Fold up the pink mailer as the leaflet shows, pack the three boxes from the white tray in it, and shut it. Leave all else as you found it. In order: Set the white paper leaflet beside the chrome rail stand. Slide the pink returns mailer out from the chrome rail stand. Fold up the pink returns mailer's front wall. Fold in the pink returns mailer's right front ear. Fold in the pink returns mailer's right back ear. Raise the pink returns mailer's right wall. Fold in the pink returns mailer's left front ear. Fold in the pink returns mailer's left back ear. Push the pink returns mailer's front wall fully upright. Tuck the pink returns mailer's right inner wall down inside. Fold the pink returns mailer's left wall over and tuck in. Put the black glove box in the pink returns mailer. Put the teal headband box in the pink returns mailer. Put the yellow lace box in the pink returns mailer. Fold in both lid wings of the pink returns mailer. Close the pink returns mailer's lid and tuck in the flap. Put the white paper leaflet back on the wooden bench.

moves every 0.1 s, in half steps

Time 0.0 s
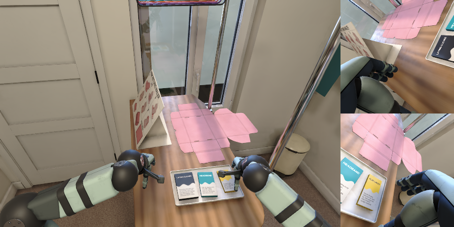C537 R561653360500600501520499598081t513490603i518589604m503590605r489590602e585611276 L482650360500600500480499402080t513510603i518411604m503411605r489410602e421609303

R500498497 L500498497
R499496498 L500496497
R499490498e500492503 L499490498e501492502
R500482497e500482503 L499482498e500482503
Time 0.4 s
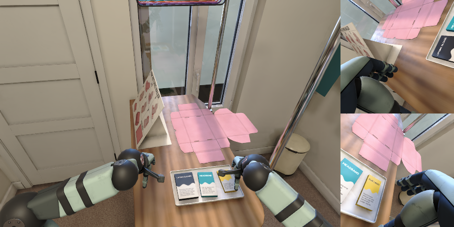C537 R561652360500600501520499598081t513490603i518589604m503590605r489590602e585611277 L481649360500600499480499402080t513510603i518411604m503411605r489410602e421609303

R500472497e501472502 L499472498e500472503
R500464497e500466503 L500464497e500466503
R499456498e498460501 L500456497e501460502
R499450498e496456501 L500450497e504456499
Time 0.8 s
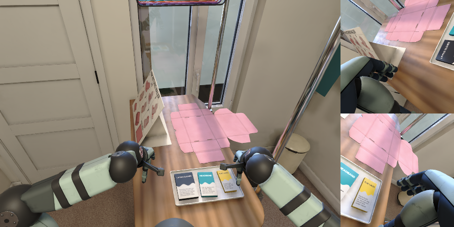C537 R561644360500600501520499598081t513490603i518589604m503590605r489590602e585603276 L482641360500600499480499402080t513510603i518411604m503411605r489410602e421602303

R499448498e496456501 L499448498e504456499
R500452497e497458503 L499452498e503456500
R500456497e498458501 L500456497e501458502
R500458497e498458501 L500458497e501458502
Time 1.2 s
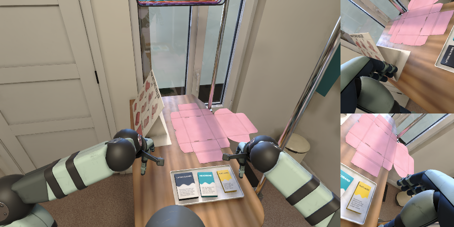C537 R561634360500600501520499598081t513490603i518589604m503590605r489590602e584594276 L482630360500600499480499402080t513510603i518411604m503411605r489410602e422592302

R499458498e500460503 L500458497e501458502
R499456498e500460503 L500456497e501458502
R500458497e500460503 L499458498e500460503
R500460497e501460502 L499462498e500460503
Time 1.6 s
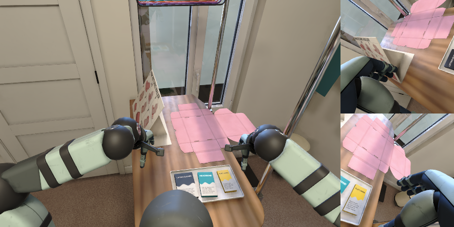C537 R561625360500600501520499598081t513490603i518589604m503590605r489590602e584585276 L482621360500600499480499402080t513510603i518411604m503411605r489410602e422583302

R500458497e500460503 L499460498e500460503
R499458498e500460503 L500458497e501460502
R497456497e498458501 L500456497e501460502
R500458497e498458501 L500458497e501458502
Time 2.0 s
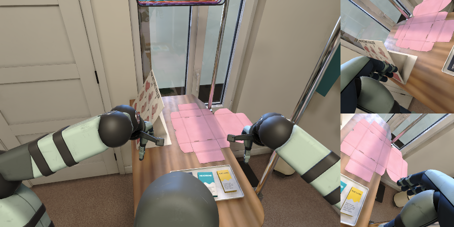C537 R560616360500600501520499598081t513490603i518589604m503590605r489590602e584576276 L482613360500600499480499402080t513510603i518411604m503411605r489410602e422574302

R500456497e500458503 L499456496e501458502
R500458497e501460504 L499458496e500460503
R500458497e500460503 L499458498e500460503
R500458497e498460501 L499458498e501458502
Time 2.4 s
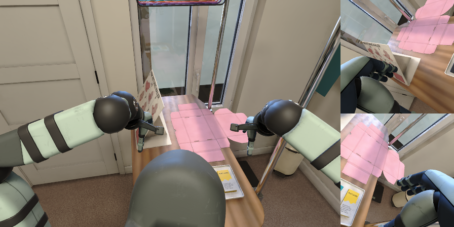C537 R561607360500600501520499598081t513490603i518589604m503590605r489590602e584567276 L481604360500600499480499402080t513510603i518411604m503411605r489410602e421565302

R499458498e498458501 L500458497e501458502
R497458497e500458503 L500458497e501458502
R499458496e500460503 L500458497e503458503
R500458497e500460503 L499458498e501460502
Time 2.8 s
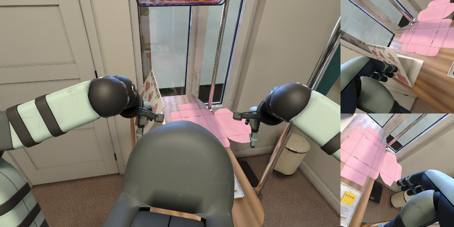C537 R561599360500600501520499598081t513490603i518589604m503590605r489590602e584558276 L482596360500600499480499402080t513510603i518411604m503411605r489410602e422556302

R500456497e498460504 L499458498e501460502
R499458498e500460503 L500458497e500460503
R499460498e500460503 L500458497e501460504
R500462497e503460503 L500462497e500460503
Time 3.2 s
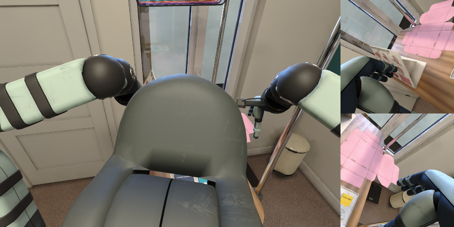C537 R561589360500600501520499598081t513490603i518589604m503590605r489590602e584549276 L482586360500600499480499402080t513510603i518411604m503411605r489410602e422547302

R500468497e505462503 L500470497e497462505
R500478497e504474505 L499478496e497474505
R500488497e500488503 L497488497e500488503
L499494498
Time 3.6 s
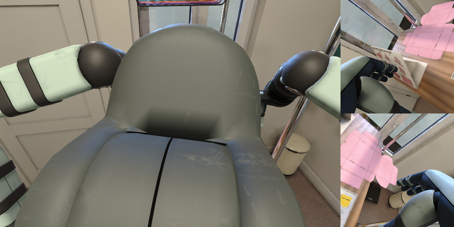C537 R561585360500600501520499598081t513490603i518589604m503590605r489590602e585543276 L481582360500600499480499402080t513510603i518411604m503411605r489410602e421541303

hold
hold
hold
B500501499
B498506493
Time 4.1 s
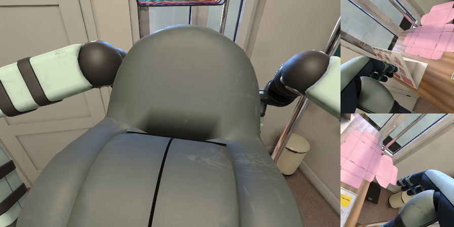C537 R561585360500600501520499598081t513490603i518589604m503590605r489590602e585543276 L482582360500600499480499402080t513510603i518411604m503411605r489410602e421541303

B497513485
B495521477
B493529469
B492536461
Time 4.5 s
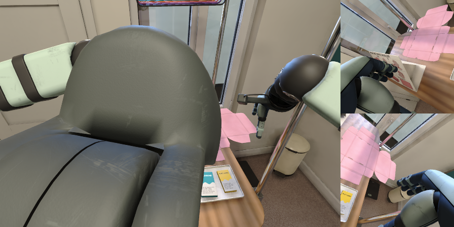C537 R560585354500600501528499596081t513490603i518589604m503590605r489590602e578543270 L481582360499600500472499404080t513510603i518411604m503411605r489410602e416541307

B491542454
R494498500 B490547448
B489552443
B489557438
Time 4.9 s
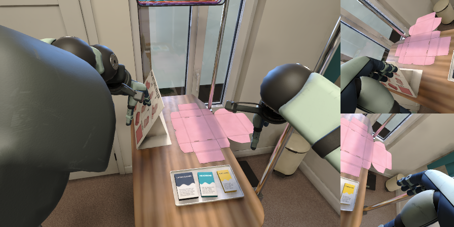C537 R555585345500600501541499591081t513490603i518589604m503590605r489590602e561543258 L478582362499600500459499409080t513510603i518411604m503411605r489410602e406541319

B489560433
B488563430
B487566428
B487567427
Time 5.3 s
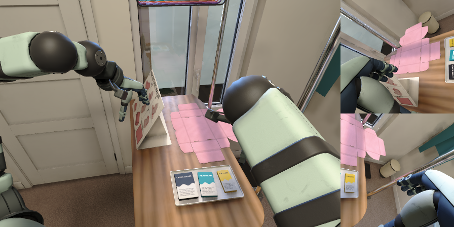C537 R546585330500600501561499579081t513490603i518589604m503590605r489590602e535543246 L475582365499600500439499421080t513510603i518411604m503411605r489410602e396541337

B488567426
B488566427
B487565429
B488562432
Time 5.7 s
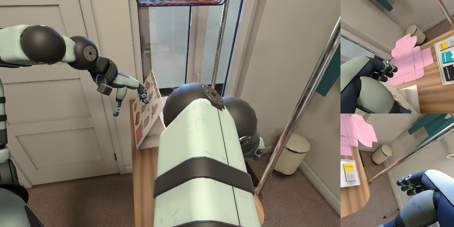C537 R536585321501600501575499566081t513490603i518589604m503590605r489590602e505543239 L472582368499600500425499434080t513510603i518411604m503411605r489410602e390541359

B489559435
B489555440
B489550445
B491544451
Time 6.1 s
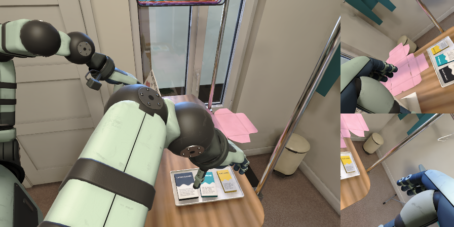C537 R524585314501600500586499551081t513490603i518589604m503590605r489590602e479543239 L470582372499600500414499448080t513510603i518411604m503411605r489410602e388541377

B492538457
B493532465
B494525473
B496517480
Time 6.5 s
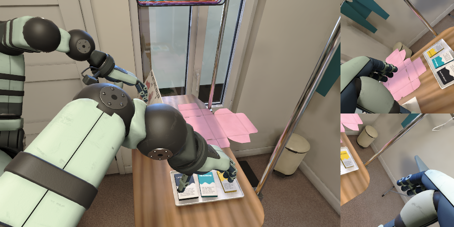C537 R517585310501600500591499542081t513490603i518589604m503590605r489590602e464543241 L470582374499600500409499458080t513510603i518411604m503411605r489410602e388541388

B497510488
B499505496
B501506500
B502512501
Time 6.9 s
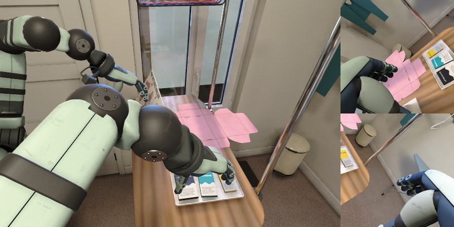C537 R516585310501600501592499540081t513490603i518589604m503590605r489590602e461543242 L470582374499600500408499460080t513510603i518411604m503411605r489410602e389541391

B503521500
B504529499
B505536499
R494498508 B505542499
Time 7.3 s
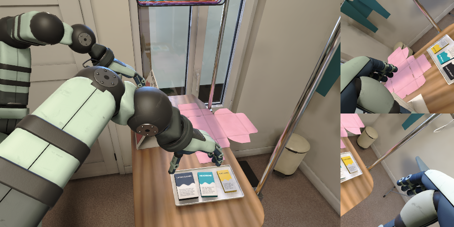C537 R512585323501600500592499540081t513490603i518589604m503590605r489590602e458543253 L466582388499600500408499460080t513510603i518411604m503411605r489410602e385541403

B506548499
B507553498
B508557498
B508561499
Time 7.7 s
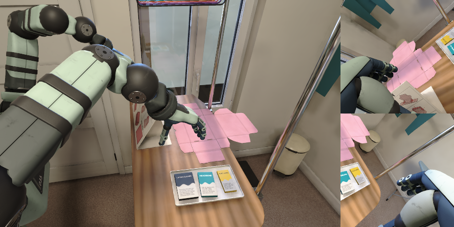C537 R506585345501600501592499539081t513490603i518589604m503590605r489590602e452543274 L461582409499600500408499461080t513510603i518411604m503411605r489410602e380541424

B509564499
B509565498
B509565498
B508565499
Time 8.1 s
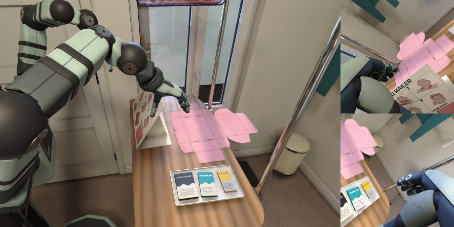C537 R498585373501600500592499539081t513490603i518589604m503590605r489590602e444543301 L453582437499600500408499461080t513510603i518411604m503411605r489410602e373541451

B508563499
B508561498
B508558498
B508554498
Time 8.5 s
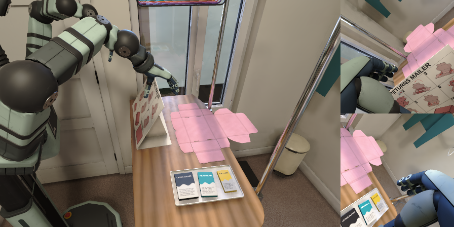C537 R491585397501600500592499538081t513490603i518589604m503590605r489590602e437543326 L447582462499600500408499461080t513510603i518411604m503411605r489410602e366541477

B507548499
B506543499
B505536499
B504530499
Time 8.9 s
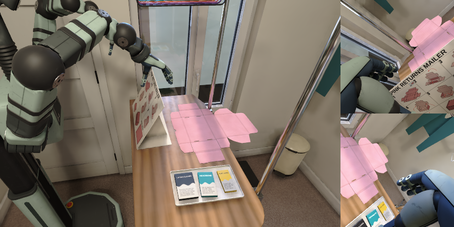C537 R487585414501600500593499538081t513490603i518589604m503590605r489590602e432543345 L443582480499600500408499462080t513510603i518411604m503411605r489410602e362541495

B503522500
B502514500
B501506500
hold
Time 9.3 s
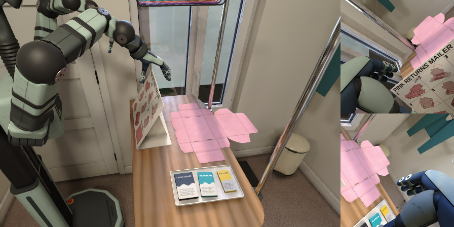C537 R486585419501600500593499538081t513490603i518589604m503590605r489590602e430543351 L441582485499600500408499462080t513510603i518411604m503411605r489410602e360541502

hold
hold
hold
hold
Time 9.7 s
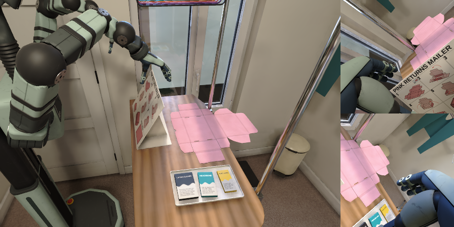C537 R486585418501600500593499538081t513490603i518589604m503590605r489590602e430543351 L442582483499600500408499462080t513510603i518411604m503411605r489410602e360541502

hold
hold
hold
R501522541508500506500t500501500i500499500m500499500r500499500 L512500516502504499500e501502504
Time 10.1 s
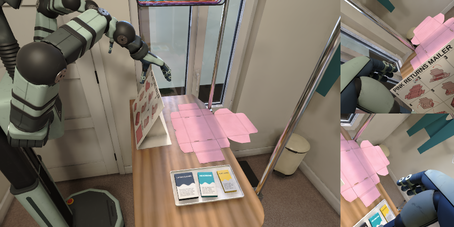C537 R486585419500600501593499538081t513490603i518589604m503590605r489590602e430543351 L442582484499600500407499462080t513510603i518411604m503411605r489410602e360541502

R504544587515500511500t500504501i500496501m500496500r500496500 L527502537500508497500e505508512
R506556611517500514500t500507501i500493501m500492500r500492500 L536504551499508496500e510514518
R506556614520500514500t500510501i500491501m500490500r500490500 L536506554500508497500e514516519
R503556608520500514500t500511500i500489500m500489500r500489500 L533504548502510496500
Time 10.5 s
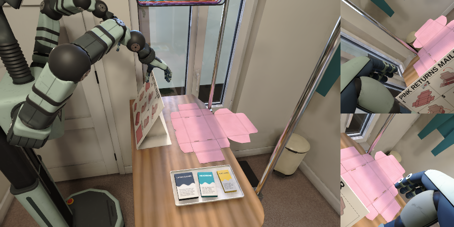C537 R487598443489598514592505538070t513498605i518580606m503581605r490581602e439548363 L450583495501600500405501468080t513510603i518411604m503411605r489410602e362544505

R502554601519500513500t500511500i500489500m500489500r500489500 L531502542502510496500
R501552599519500513500t500511500i500489500m500489500r500489500 L530500540502508496500
R501554602520500514500t500508500i500496500m500497500r500495500 L531500542502508496500
R505556604520498514500t500502500i500500499m500499500r500499500 L534504545502510496500
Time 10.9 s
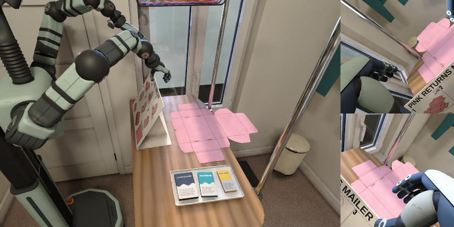C537 R487609466479594527591509540048t513510605i518570605m503571605r490570602e446556378 L457584504504600501403504475080t513510603i518411604m503411605r489410602e365546508

R506556605519498513500t500502500i500499500m500498500r500498500 L535504547502510496500
R505556604520500511500t500507500i500495500 L535504547502508496500
R501552597519500513500t501518497i500489499m500494499 L530502540502508496500
R499530557512500508500t500499500i500499500m500498500 L517500523
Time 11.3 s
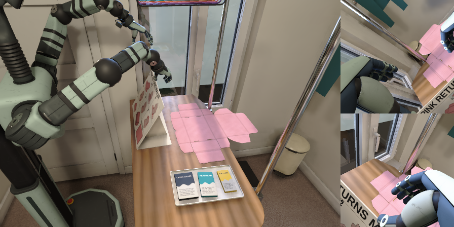C537 R488621489469587538590514542033t513520604i518563605m503567605r490568602e449569395 L464585515506600502402507481080t513510603i518411604m503411605r489410602e369549510

R497508515t500495500
L496496493
hold
hold
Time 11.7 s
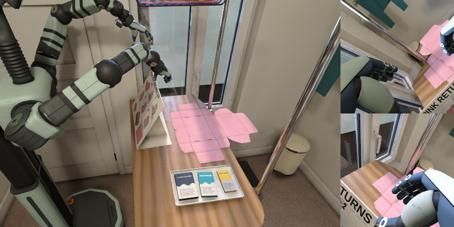C537 R488621489469587540590513542043t513512604i518567605m503567605r490568602e449570396 L464585514507600502402507481080t513510603i518411604m503411605r489410602e370549510

hold
R491528502
R483552502t500502500i500498500m500498500r500498500
R476556500t500505500i500495500m500495500r500495500
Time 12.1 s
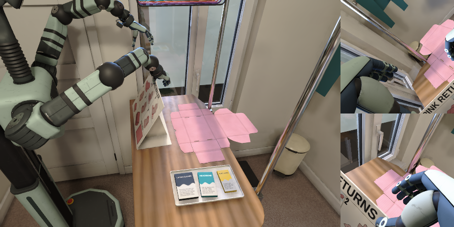C537 R486628490469587539590513542042t513512604i518567605m503566605r490567602e450572396 L465585515507600502402507481080t513510603i518411604m503411605r489410602e370549510

R476544500m500495500r500495500
R474538501t500505500i500495500m500496500r500495500e511526501
R476532502t500507499i500496499e508522503
R481524503t499500500i500499500
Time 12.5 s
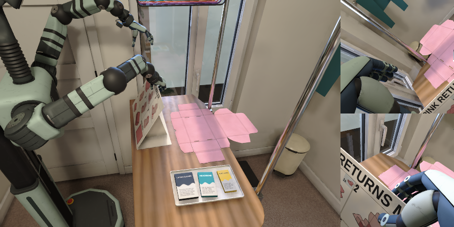C537 R482636491469587540590513542031t513518604i518561605m503562605r490562602e452576396 L464585515507600502402507481080t513510603i518411604m503411605r489410602e370549510

R486516502t500502500i500498500m500497500r500498500
Rt500503501i500497501m500495500r500495500
Ri500496500m500495500r500495500
Rt500504500i500495500m500495500r500495500
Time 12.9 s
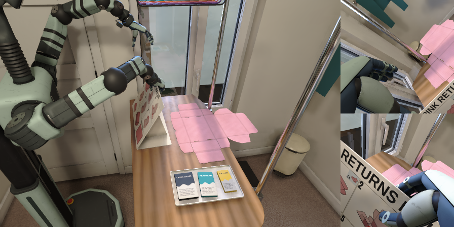C537 R480638491469587540590513542023t513521605i518558605m503557605r490557602e452577396 L464585515507600502402507481080t513510603i518411604m503411605r489410602e370549510

Rt500505500i500494500m500495500r500495500
Rt500505500m500495500r500495500
Ri500495500m500495500r500495500
Rt500505500i500494500m500495500r500495500
